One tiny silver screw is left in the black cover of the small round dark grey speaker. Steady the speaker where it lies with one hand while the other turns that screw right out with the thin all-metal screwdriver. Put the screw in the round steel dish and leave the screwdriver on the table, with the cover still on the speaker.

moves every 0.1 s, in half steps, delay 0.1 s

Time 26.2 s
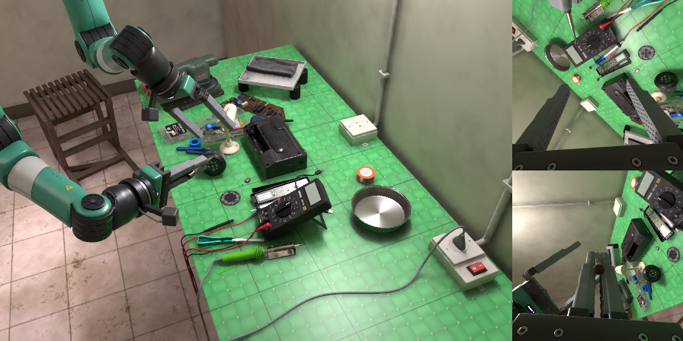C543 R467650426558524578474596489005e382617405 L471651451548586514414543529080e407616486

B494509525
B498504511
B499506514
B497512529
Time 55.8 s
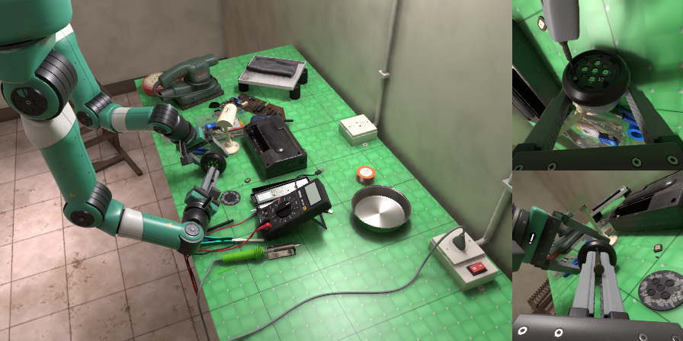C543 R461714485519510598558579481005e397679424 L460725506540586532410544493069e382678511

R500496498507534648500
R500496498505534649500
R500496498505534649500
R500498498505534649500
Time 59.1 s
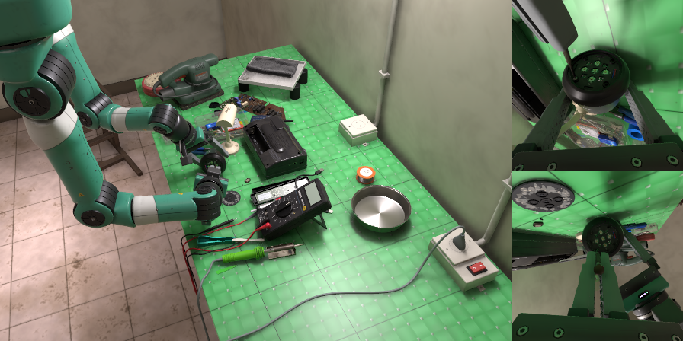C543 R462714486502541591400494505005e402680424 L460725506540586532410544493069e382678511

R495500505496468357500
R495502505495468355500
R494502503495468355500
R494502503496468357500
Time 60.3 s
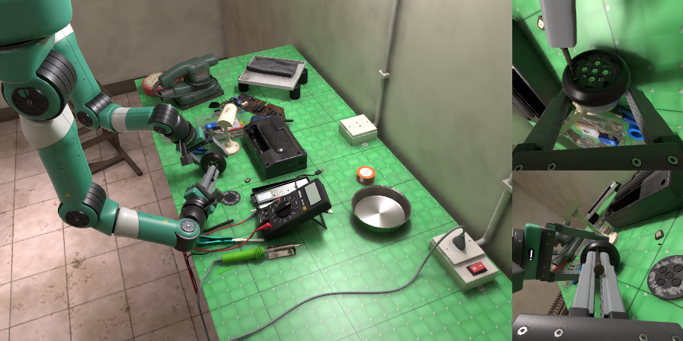C543 R462714485518505598571568484005e400680424 L460725507539586532410543493069e382678511

R501504504494470355500
R501502504494470355500
R501502504494470355500
R501502504494468355500
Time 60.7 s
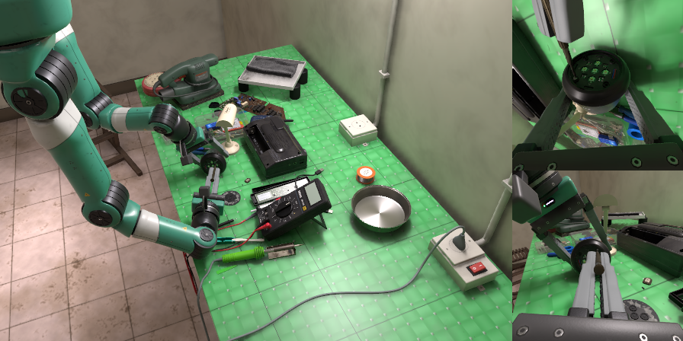C543 R462714485502500600600496498005e413679423 L460725507539586532410543493069e382678511

R501502504495470363500
R501502504498478401500
R499502504500488443500
hold
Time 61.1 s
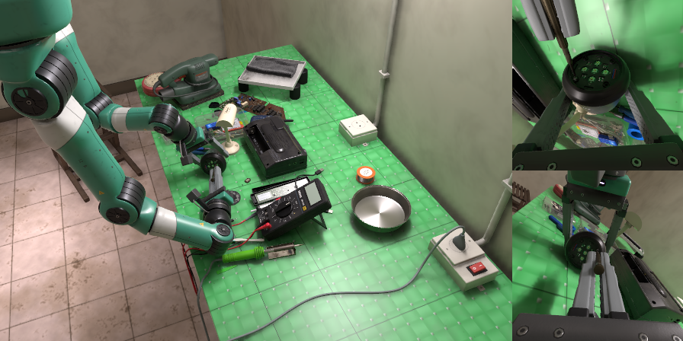C543 R462714485490504599579440511005e421677423 L460725507539586532410543493069e382678511

hold
hold
hold
R498500500
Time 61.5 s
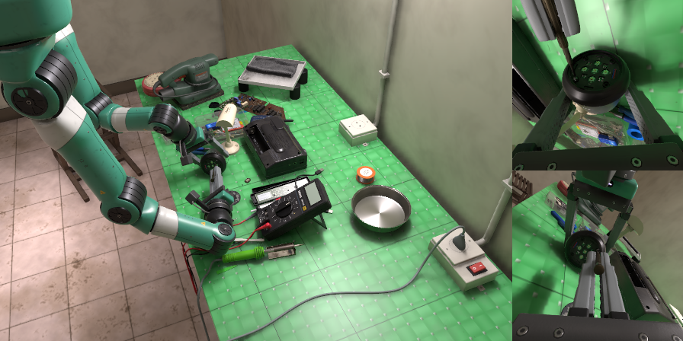C543 R462714485489504599577437511005e421677423 L460725507539586532410544493069e382678511

R497500496
R497500492
R499498490499502506500
R499498492500510544500
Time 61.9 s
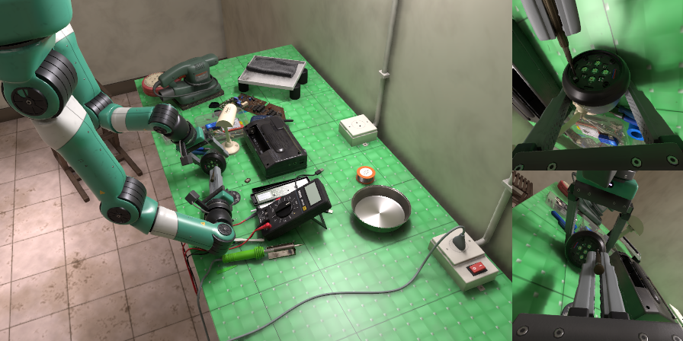C543 R462714485489504599577437511005e420677423 L460725507539586532410544493069e382678511

R497500494501518591500
R496500499504526625500
R496500499504530641500
R498500498505532647500
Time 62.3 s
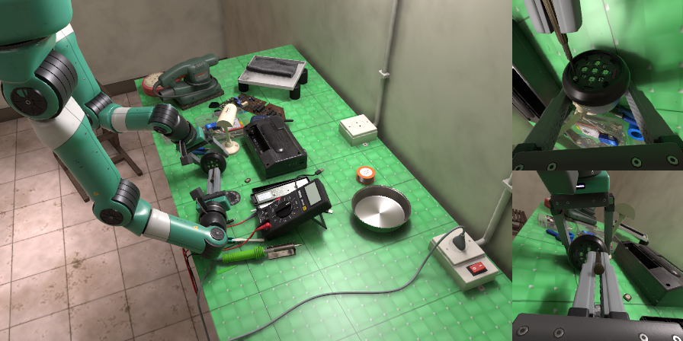C543 R462714484498501600598480502005e416678423 L460725507539586532410544493069e382678511

R498500498505534649500
R498500498505534649500
R496498499505534649500
R498496498505534649500
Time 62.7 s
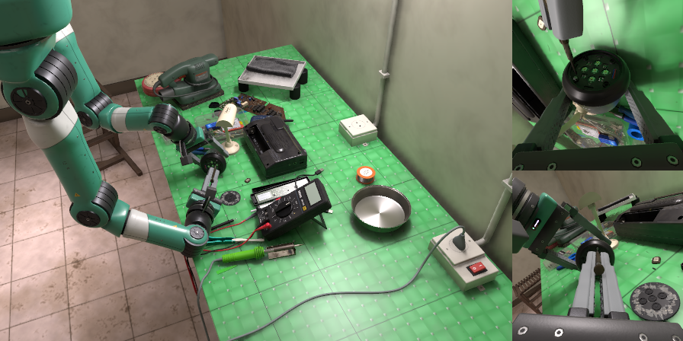C543 R461714485517506598573566483005e400680424 L460725507539586532410544493069e382678511

R498496498507534648500
R500496498507534648500
R500496498507534648500
R502496498505532649500
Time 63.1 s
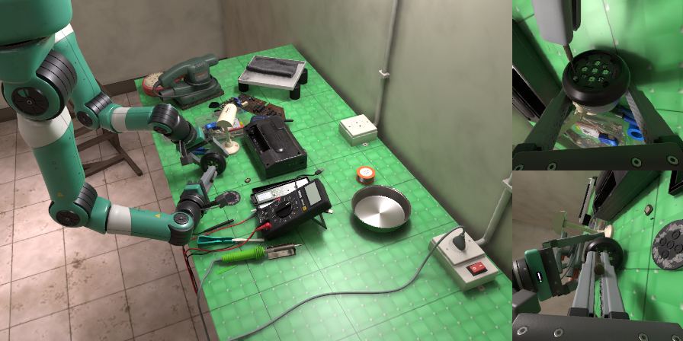C543 R461714485524521595498598479005e391679423 L460725507540586532410544493069e382678511

R502496498505532649500
R502498498503532649500
R502498500503532649500
R502500498503532649500
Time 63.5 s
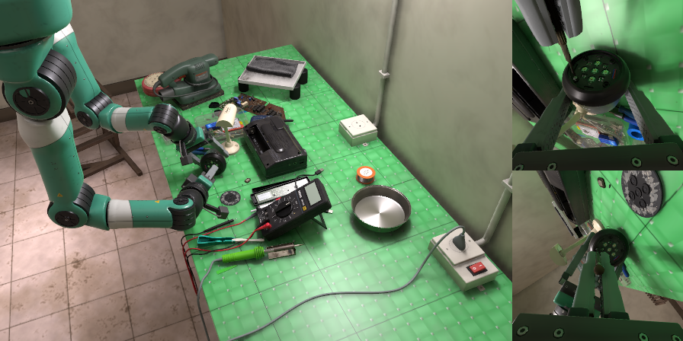C543 R461713485516536592424564488005e393679423 L460725507539586532410544493069e382678511

R502500498503532649500
R502502498503532649500
R502500498503532649500
R502502498503532649500
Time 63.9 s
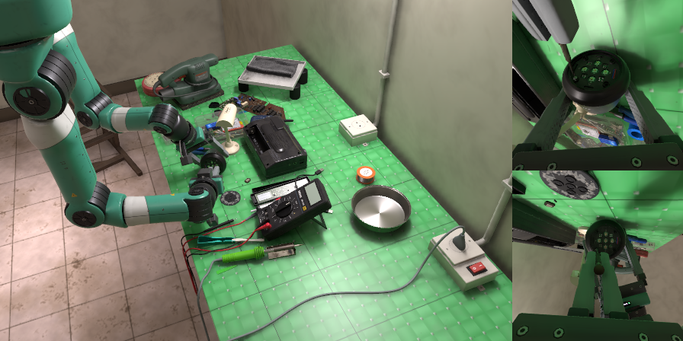C543 R462713485500540592401487505005e403680424 L460725507539586532410544493069e382678511

R502500498503532649500
R502502498503532649500
R500502498502530641500
R500500498501522603500
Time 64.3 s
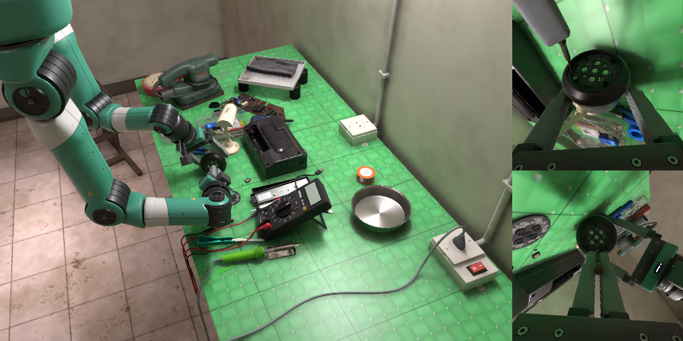C543 R462714484486532594444419519005e414679424 L460725506539586532410543493069e382678511

R500500498500512559500
hold
hold
R500500498500500502500
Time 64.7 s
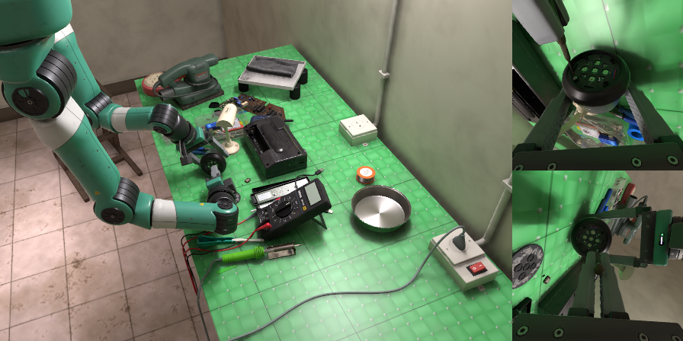C543 R462714484483528595468408521005e417678424 L460725506540586532410544493069e382678511

hold
hold
R498500502
R499500504
R499502508
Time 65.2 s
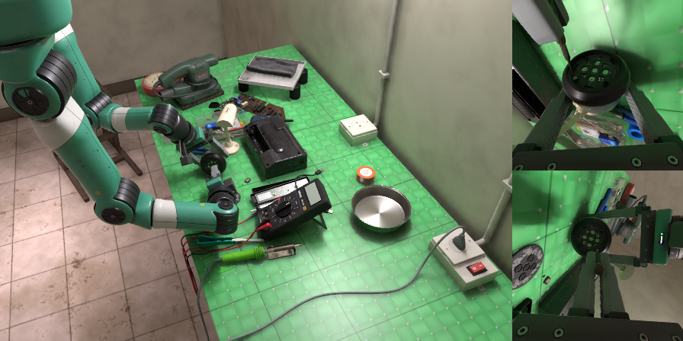C543 R462714485483527595468408521005e417678424 L460725506540586532410544493069e382678511

R499502508500498498500
R499502506499494478500
R499500504499490452500
R499500504498482417500
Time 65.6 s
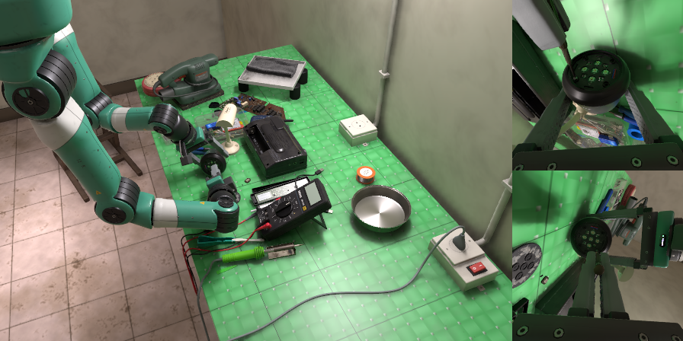C543 R462714485483530594458411520005e416678424 L460725506539586532410543493069e382678511

R499500504498476389500
R497500505497472369500
R497500505496470361500
R497500505496470357500
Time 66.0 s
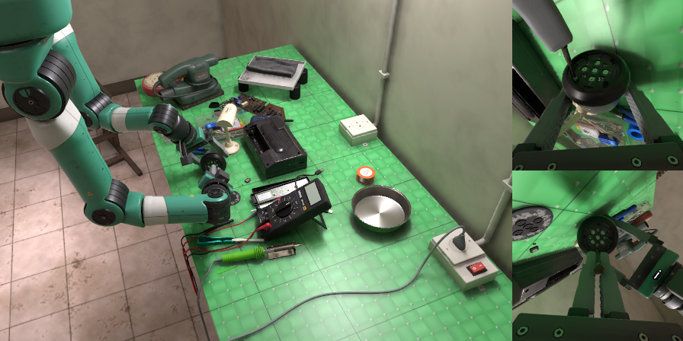C543 R462714485493539592411456512005e408679424 L460725506539586532410544493069e382678511

R497500505496468357500
R497500505496468357500
R497500505496468357500
R497500505496468357500
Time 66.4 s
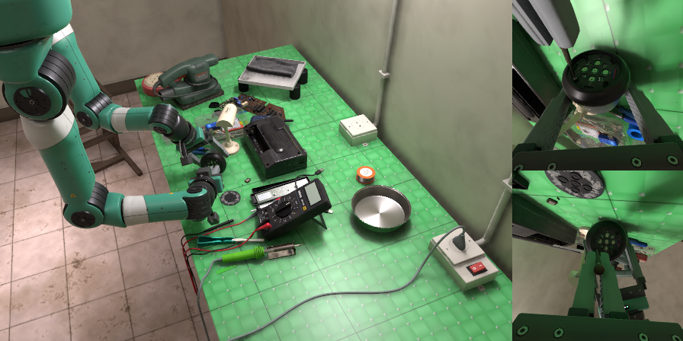C543 R462714485510540591406532496005e397679423 L460725507540586532410544493069e382678511

R495500505495468355500
R497502505495468355500
R496502503498468357500
R496504503496468357500
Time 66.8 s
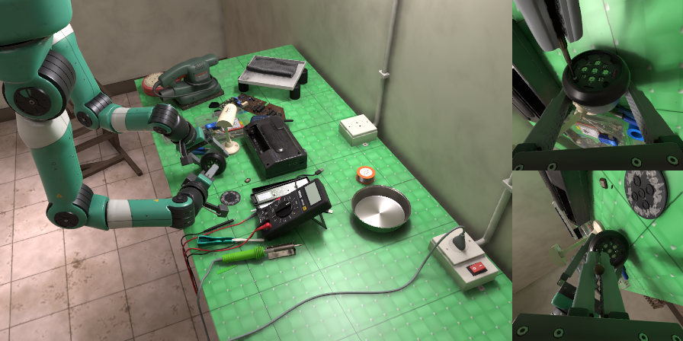C543 R462714485522531593450585483005e391679423 L460725507540586532410544493069e382678511

R496504503496468357500
R496504503495468355500
R499504504495468355500
R499504504494470355500
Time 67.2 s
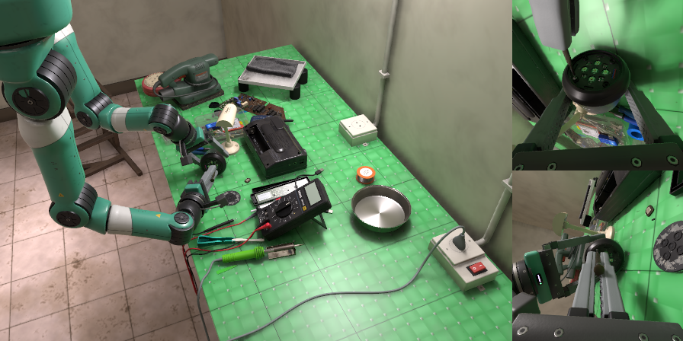C543 R462714485523514596528594480005e392679423 L460725507539586532410544493069e382678511

R499504504494470357500
R501502504494470357500
R501502504496470357500
R501502504495470355500
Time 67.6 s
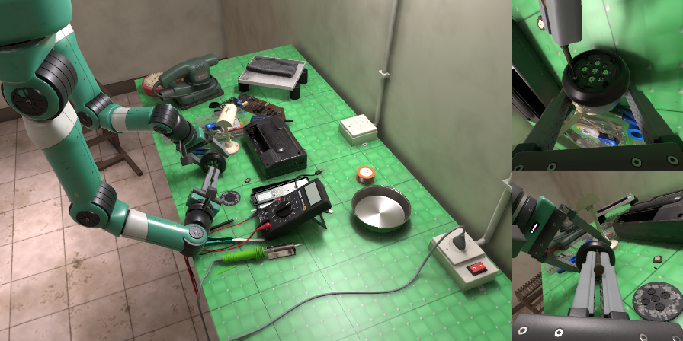C543 R462714485510501599593535490005e407679423 L460725507539586532410543493069e382678511

R501502504495470355500
R501500504495470355500
R501500504497470363500
R501500504498478401500
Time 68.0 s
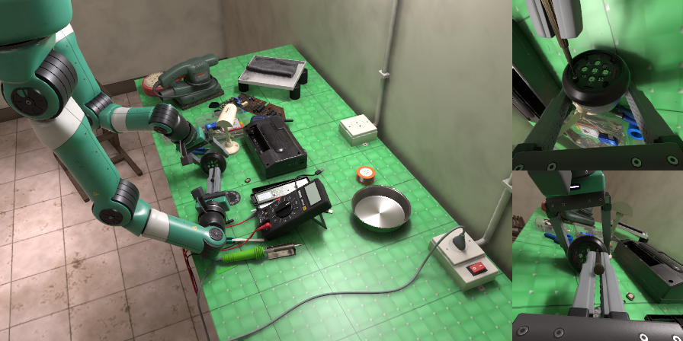C543 R462714485496501600594467504005e416678423 L460725507539586532410543493069e382678511

R499500504500488443500
hold
hold
hold
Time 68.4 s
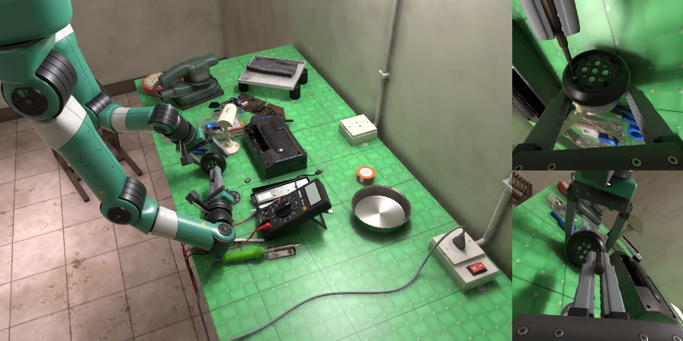C543 R462714485490504599578438511005e421677423 L460725507539586532410544493069e382678511

hold
R498500500
R497498496
R497498492
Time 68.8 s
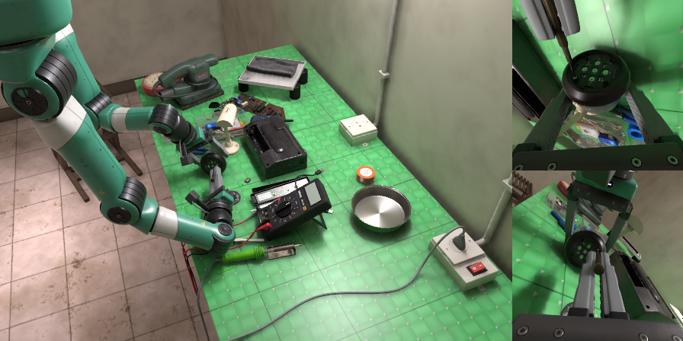C543 R462714485489504599577438511005e420677423 L460725507539586532410544493069e382678511

R499498490499502506500
R499500492500510544500
R497500494503518591500
R496500499504526625500
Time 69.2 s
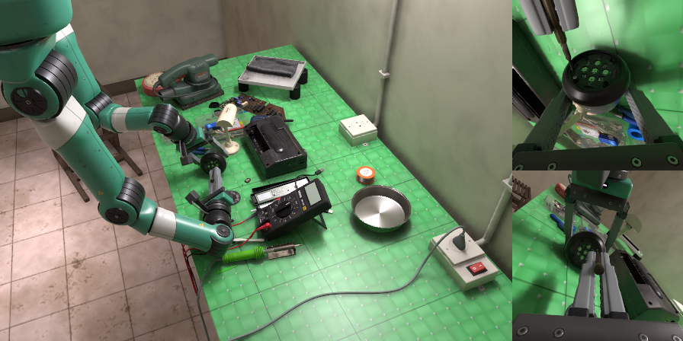C543 R462714484493502600588454507005e418678423 L460725507539586532410544493069e382678511

R496500499504530641500
R498500498505532647500
R498500498505532649500
R498498498505532649500
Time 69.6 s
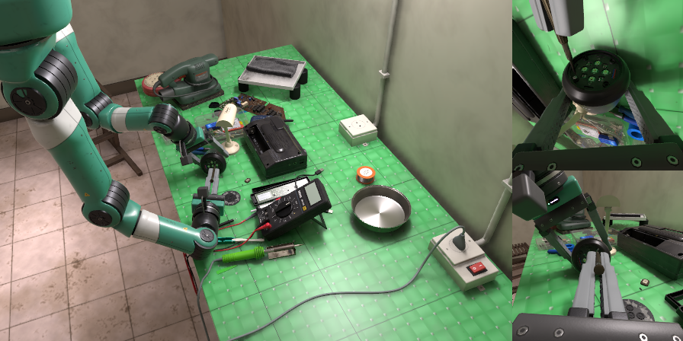C543 R462714484509501600595531491005e407679423 L460725507539586532410544493069e382678511

R498498498505532649500
R498496498505534649500
R498496498505534649500
R498496498505534649500
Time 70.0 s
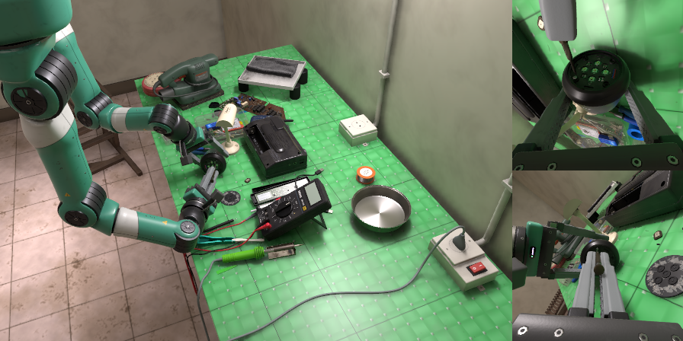C543 R461714484521511597548585480005e397679424 L460725507539586532410544493069e382678511

R500496498505534649500
R502496498505534649500
R502498498505534649500
R502498498505532649500
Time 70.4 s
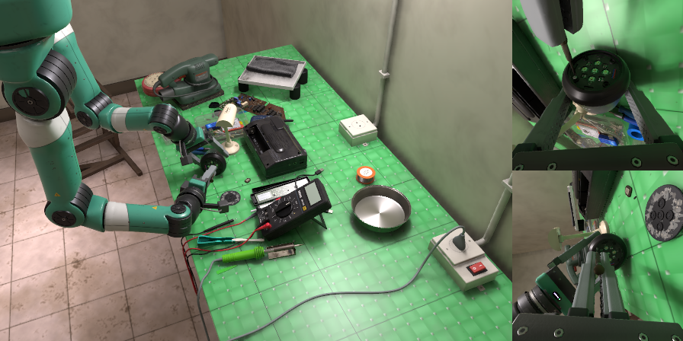C543 R461713484522527593467592481005e390679423 L460725507540586532410544493069e382678511

R502498500505532649500
R502498500503532649500
R502500498503532649500
R502502498503532649500
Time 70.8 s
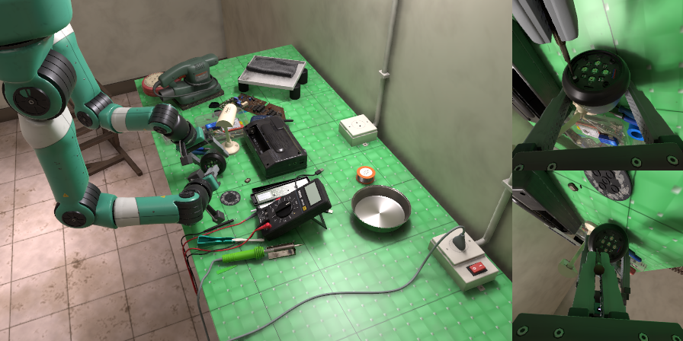C543 R462713484511539591407538495005e395679423 L460725507539586532410544493069e382678511

R502502498503532649500
R502502498503532649500
R502500498503530649500
R502500498503530649500
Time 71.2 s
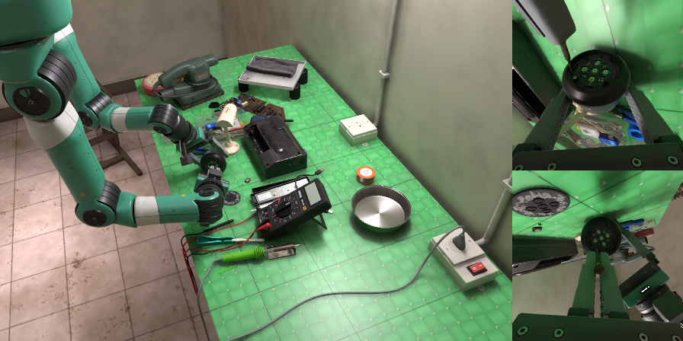C543 R462713484492537592416448513005e409679424 L460725506539586532410543493069e382678511

R500500498502530643500
R500500498501522603500
R500500498500512559500
hold
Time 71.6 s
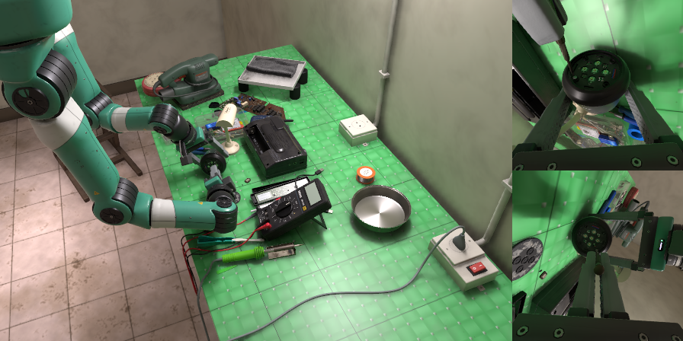C543 R462713484483528594465409521005e416678424 L460725506539586531410543493069e382678511

hold
hold
hold
R500502502
R499504504
